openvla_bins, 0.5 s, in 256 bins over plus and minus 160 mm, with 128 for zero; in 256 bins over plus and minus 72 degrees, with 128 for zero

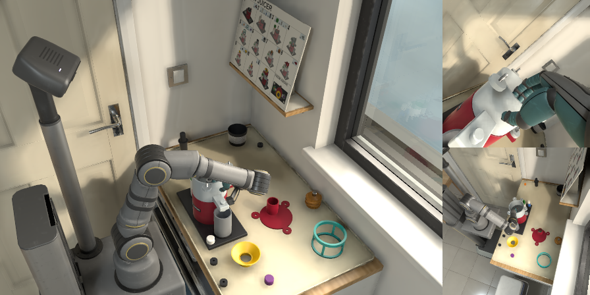R -9 122 1414, -24 52 82, -57 -76 32, 24, tips 13 21 104, 18 58 105, 3 58 105. Base. Camera 1177, 0 -78 -62

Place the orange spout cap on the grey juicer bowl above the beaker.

110 68 140 121 145 137 88 128 129 128 128 127 128 128 128 128 128 128 128
